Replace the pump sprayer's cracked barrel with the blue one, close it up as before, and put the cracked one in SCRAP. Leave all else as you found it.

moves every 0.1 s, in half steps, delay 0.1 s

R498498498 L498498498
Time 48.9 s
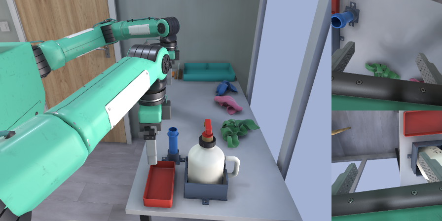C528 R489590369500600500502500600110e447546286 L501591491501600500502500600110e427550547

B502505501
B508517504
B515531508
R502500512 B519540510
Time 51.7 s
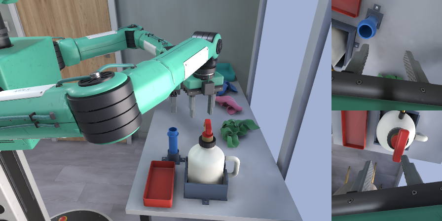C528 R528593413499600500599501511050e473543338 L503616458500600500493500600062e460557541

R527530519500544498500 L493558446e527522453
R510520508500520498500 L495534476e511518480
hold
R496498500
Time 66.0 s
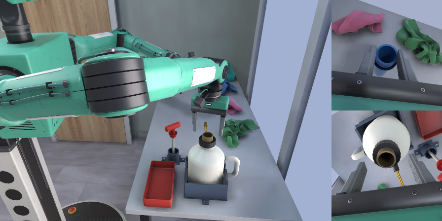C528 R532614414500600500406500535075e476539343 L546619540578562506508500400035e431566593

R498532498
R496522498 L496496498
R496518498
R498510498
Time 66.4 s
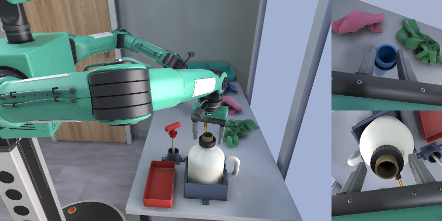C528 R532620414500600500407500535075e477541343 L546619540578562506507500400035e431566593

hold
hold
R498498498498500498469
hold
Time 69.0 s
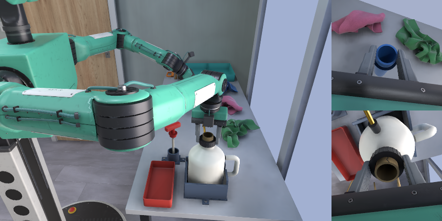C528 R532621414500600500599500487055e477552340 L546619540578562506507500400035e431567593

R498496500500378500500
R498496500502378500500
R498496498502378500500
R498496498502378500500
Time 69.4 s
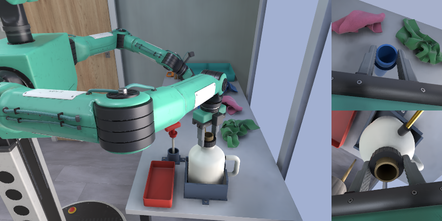C528 R532621414500600499564501577055e477554340 L546619540578562506508500400035e431567593

R498496498502378500500e500504500
R498496500502378500500
R498496500500378498500
R498496500500378498500
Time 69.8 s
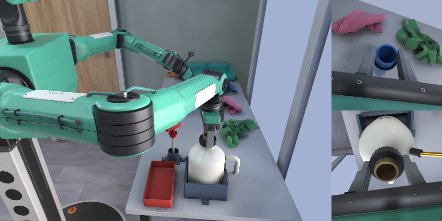C528 R533621414500600499479501598055e477555340 L546619540578562506508500400035e431567593

R498496498502386500500
R498496498502428500500
R498496498500472500500
hold
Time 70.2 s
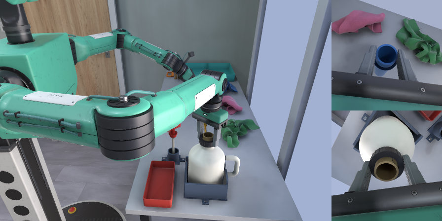C528 R533621414500600499431500573055e477556340 L546619540578562506508500400035e431567593

hold
R496496498502500500517
hold
hold
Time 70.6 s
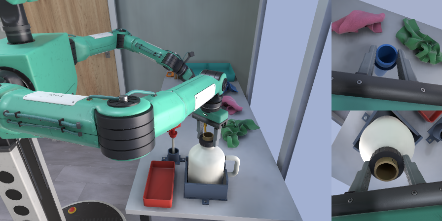C528 R532621414500600500431500573072e477556339 L546619540578562506508500400035e431567593

R498498498
R500498498500510498500
R498500498500550498500e502492506
R498498498500594500500
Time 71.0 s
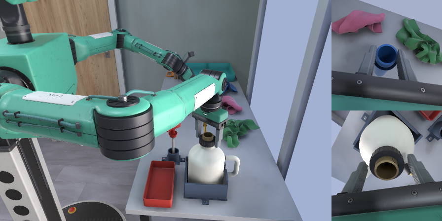C528 R533621414500600500443500582072e477555339 L546619540578562506508500400035e431567593

R498498498500616500500
R498498498500622500500
R496500498500622500500
R496498498502622500500e502496504
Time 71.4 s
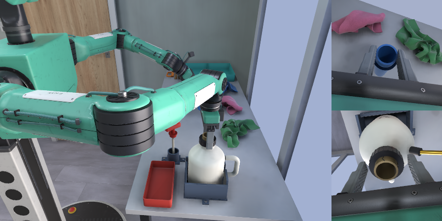C528 R533621414500600499527501596072e477554340 L546619540578562506507500400035e431567593

R496498498502622498500
R498498498500622498500
R498500498500622500500e504494510
R498498498500622500500
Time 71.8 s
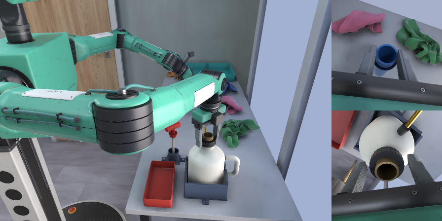C528 R532621414500600499592500539072e477553340 L546619540578562506508500400035e431566593

R498498498500622500500
R498498498500620500500
R498498498500620498500e500492504
R496498498500622498500
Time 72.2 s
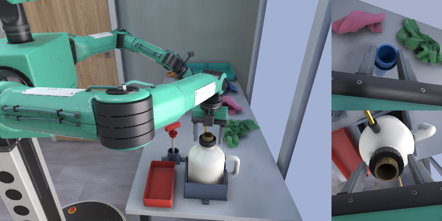C528 R533621414500600499588500453072e477551340 L546619540578562506507500400035e431567593

R496498498500622500500
R498498498500622500500e502490508
R498498498500622498500
R498498498500622498500
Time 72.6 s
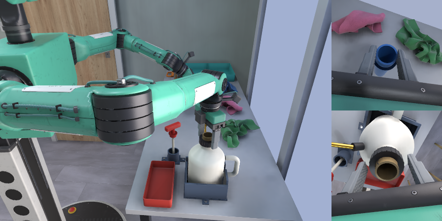C528 R533621414500600500518500402072e477548341 L546619540578562506508500400035e431566593

R498500498500622500500e500490506
R498498498500614500472
R498496498500572500500
R496498498500526500500
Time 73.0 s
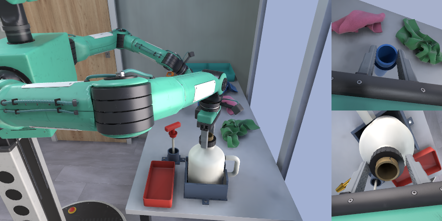C528 R533621414500600500446500416056e477546342 L546619540578562506508500400035e431567593

hold
R498498498500492500500
R498498498500450500500
R498498498500404500500
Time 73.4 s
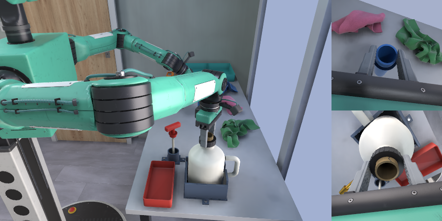C528 R533621414500600500457500410056e477547342 L546619540578562506507500400035e431567593

R498498498500382500500
R498498498500378500500e502510502
R498498498500378500500
R498498498500378500500
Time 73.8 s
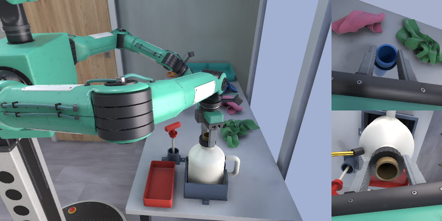C528 R533621414500600500542499409056e477549341 L546619540578562506508500400035e431567593

R498498498500378500500
R498498498500378500500
R498498498500378502500
R498498498500378502500e502506504
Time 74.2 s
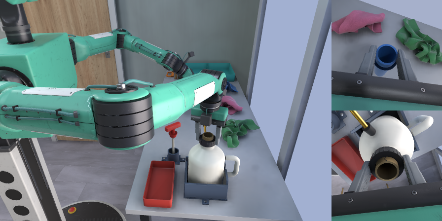C528 R533620414500600500597500476056e477552340 L546619540578562506508500400035e431567593

R496498498500378500500
R496498498500378500500
R498498498500378500500
R498498498500378500500
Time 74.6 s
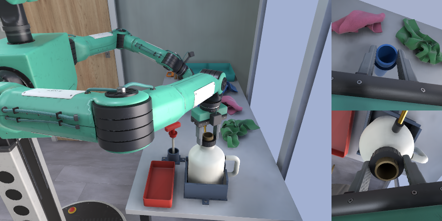C528 R532620414500600500579500561056e477553340 L546619540578562506508500400035e431567593

R498498498500378500500
R498498498498378500500e504504508
R498498498498378500500
R498498498498378500500
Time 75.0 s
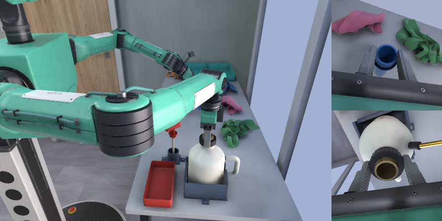C528 R532620414500600500501500600056e477554339 L546619540578562506508500400035e431567593

R498498498500378500500
R498498498500386500500
R498498498500428498500
hold
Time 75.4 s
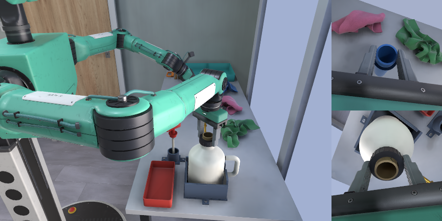C528 R532620414500600500433500574056e477556339 L546619540578562506508500400035e431567593

hold
hold
R498498500500500500516
hold
hold
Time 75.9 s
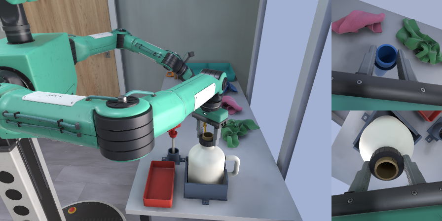C528 R532620414499600500432499573069e477556339 L546619540578562506508500400035e431567593

hold
R498498496500526498500e500492502
R498498496500574498500
R498498498500608500500
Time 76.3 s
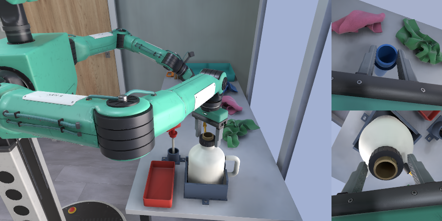C528 R532620414500600500443500582072e477555339 L546619540578562506508500400035e431567593

R498498498500620500500
R498498498500622500500
R498498498500622500500e502494506
R498500498500622500500
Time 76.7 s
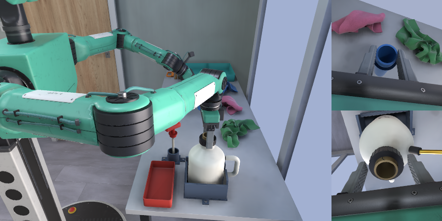C528 R533620414500600500516500599072e477554340 L546619540578562506508500400035e431567593

R498498498500622498500
R496498498500622498500e502494506
R496498498502622500500
R498498498502620500500
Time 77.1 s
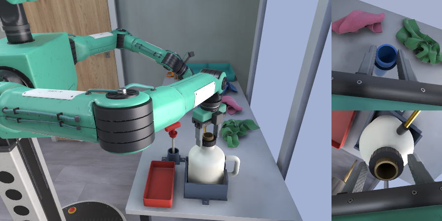C528 R532620414500600499587500549072e477553340 L546619540578562506508500400035e431567593

R498498498500620500500e502490508
R498498498500622500500
R498498498500622498500
R498498498500622498500
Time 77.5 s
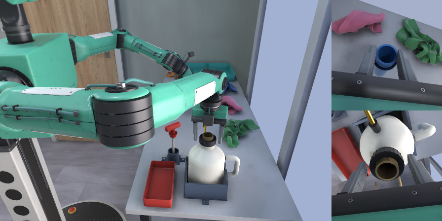C528 R532620414500600500588500453072e477550340 L546619540578562506508500400035e431567593

R498498498500622500500e502490508
R498498498500622500500
R498498498500622500500
R496500498500620500500
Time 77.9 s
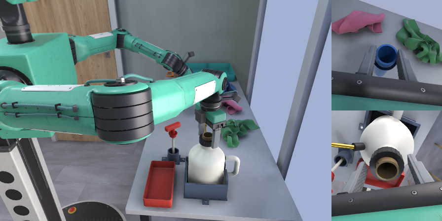C528 R533620414500600500518500402072e477548341 L546619540578562506508500400035e431567593

R498498498500620500500e502488510
R498498498500594500472
R498498500500548498500
R496500498
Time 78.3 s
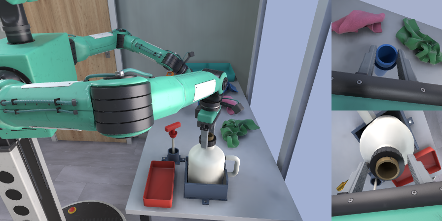C528 R533620414500600500446500416056e477546341 L546619540578562506508500400035e431567593

hold
R498498498500472500500
R498498498500426500500
R498498498500392500500
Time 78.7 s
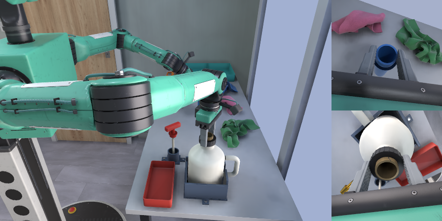C528 R533620414500600500451500413055e477546341 L546619540578562506508500400035e431567593

R498498498500380500500
R498498498500378500500
R498498498500378500500e502508502
R498498498500378500500
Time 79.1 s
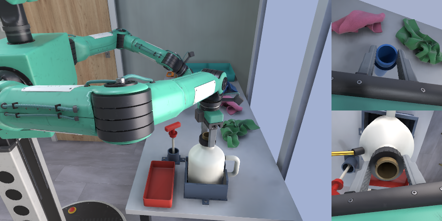C528 R533620414500600500542500409055e477549341 L546619540578562506507500400035e431567593

R498498498500378500500
R498498498500378500500
R498498498500378500500
R498498498500378500500
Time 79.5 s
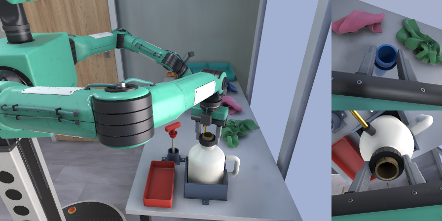C528 R532620414500600500597500476055e477552340 L546619540578562506508500400035e431566593

R498496498500378500500e502504504
R498496498500378500500
R498496500500378500500
R498496500500378500500
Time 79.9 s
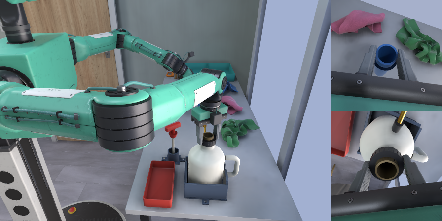C528 R532620414500600499579500561055e477553340 L546619540578562506507500400035e431567593

R498498498500378500500
R498498498502378500500
R498498498500378500500e502504504
R498496500500378500500
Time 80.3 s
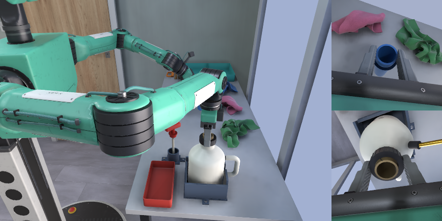C528 R532620414500600500502500600055e477554339 L546619540578562506507500400035e431567593

R498496500500378500500
R498498498500404500500
R498498498500452500500
hold
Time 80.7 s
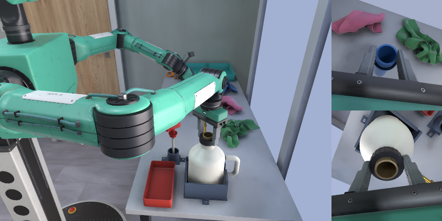C528 R533620414500600500433500574055e477555339 L546619540578562506508500400035e431567593

hold
R498498498500500500517
hold
hold
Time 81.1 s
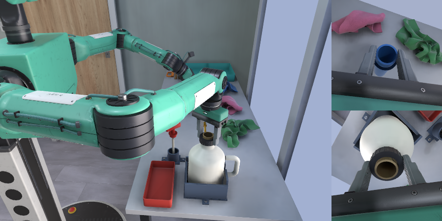C528 R533620414500600500431500573070e477556340 L546619540578562506508500400035e431567593

hold
R496498498500508500500
R498498498500550500500
R498498498500594498500e502492506
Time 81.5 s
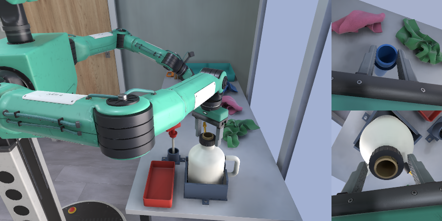C528 R532620414500600500436500577072e477555340 L546619540578562506508500400035e431567593

R498498498500616498500
R496498498502622500500
R496500498502622500500
R498500498500622500500e502496506
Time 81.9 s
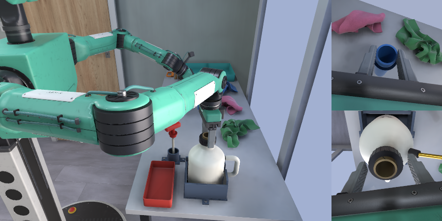C528 R532619414500600500516500599072e477554339 L546619540578562506508500400035e431567593

R498498498500622500500
R498496498500622500500
R498498498500622498500e502494506
R498498498500622498500
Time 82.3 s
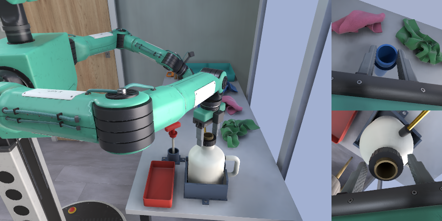C528 R532619414500600500587500549072e477552340 L546619540578562506508500400035e431567593

R498498498500622500500
R498498498502622500500e502492506
R498500498500620498500
R496498498500620498500
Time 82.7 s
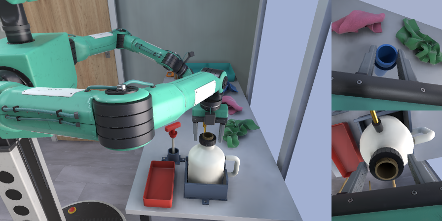C528 R533619414500600500596500473072e477551340 L546619540578562506508500400035e431566593

R496498498500622500500
R498498498500622500500e502488510
R498498498500622500500
R498498498500622498500
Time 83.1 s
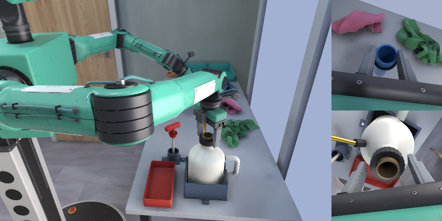C528 R533620414500600500529500404072e477548341 L546619540578562506507500400035e431567593

R498498498500622498500
R498498498500612500471
R496498498500572500500
hold
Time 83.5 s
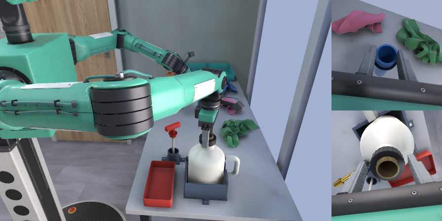C528 R533619414500600500449500414072e477546341 L546619540578562506508500400035e431567593

R498498498500504500500
hold
hold
hold
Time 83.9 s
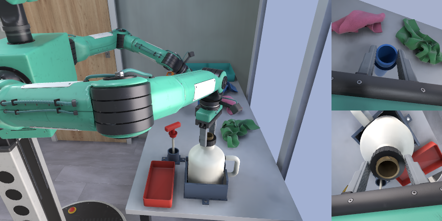C528 R533619414500600499444500417056e477546341 L546619540578562506508500400035e431567593

hold
R498500498500492500500
R498500498500450500500e502502504
R498500498500404500500
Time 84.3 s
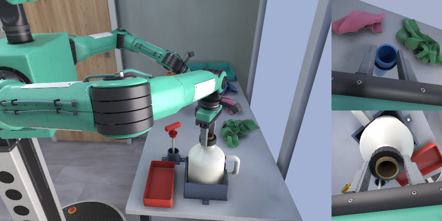C528 R533619414500600500457500410056e477546341 L546619540578562506508500400035e431567593

R498498498500382500500
R498498498500380500500
R498498498500378500500
R498498500500378500500
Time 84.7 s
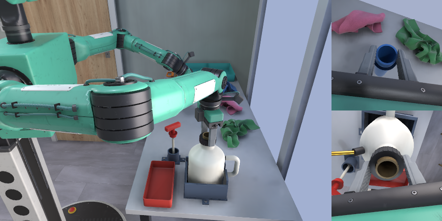C528 R533619414500600500542500409056e477549340 L546619540578562506508500400035e431567593

R498498500500378500500e502506504
R498498498500378500500
R498498498500378500500
R498498498500378500500
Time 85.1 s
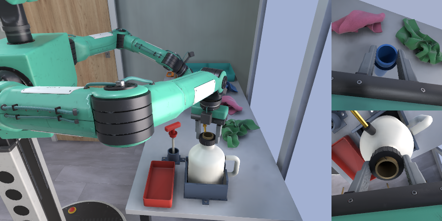C528 R532619414500600500597500476056e477551340 L546619540578562506508500400035e431567593

R498498498500378500500
R498498498500378500500
R498498498500378500500e502504504
R498498498500378500500
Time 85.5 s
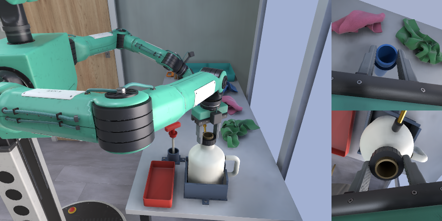C528 R532619414500600500585500552056e477553340 L546619540578562506508500400035e431567593

R498498500500378500500
R498498498500378500500
R498498498500378500500
R498498498500378500500
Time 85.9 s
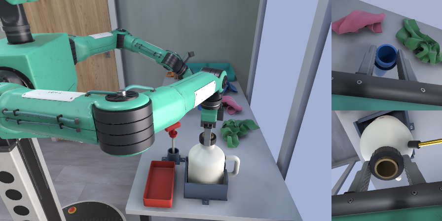C528 R532619414500600500502500600056e477554339 L546619540578562506508500400035e431567593

R498498500500378500500e502506504
R498496500500386500500
R498492498500428498500
R498488498500474498500
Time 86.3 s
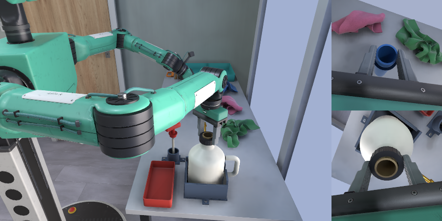C528 R532619414500600499433500574056e477555339 L546619540578562506508500400035e431566593

R498490498500496500500
hold
R498498498
hold
R498492498
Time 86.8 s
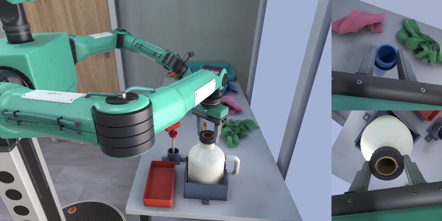C528 R533617414500600499432500573056e477555339 L546619540578562506508500400035e431566593

R498466498
R494442504
R479444531500508500500
R462462563500516500500e513478538
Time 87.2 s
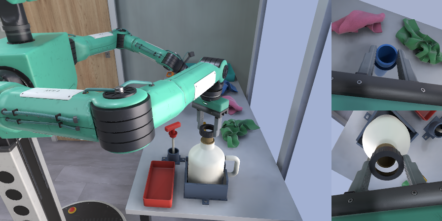C528 R531608417500600500433500574056e477550341 L546619540578562506508500400035e431566593

R450492587500520500500e519486553
R443514602502524500500
R439526608502526500500
R439528608502526500500
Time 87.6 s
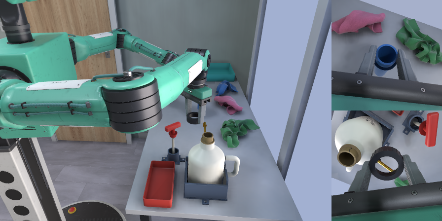C528 R520610438500600500447500585056e482549353 L546619540578562506508500400035e431566593

R439526606500526500500
R439526606502524500500
R439528606502524500500e512508590
R439528606502526500500
